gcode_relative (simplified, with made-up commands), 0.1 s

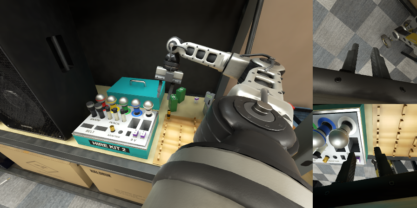R 302 -487 1042, 7 28 -96, -88 -44 -19, 36. L 262 421 1051, 19 -18 -97, -69 -73 0, 26. Base. Head -58 37. Camera 86 -74 1339, 42 -68 -60, -85 -53 0

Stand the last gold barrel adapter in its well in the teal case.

T1 G91 G1 X-3.6 Y-18.1 Z-9.4 A0.3 B1.4 C-3.8 S36.3
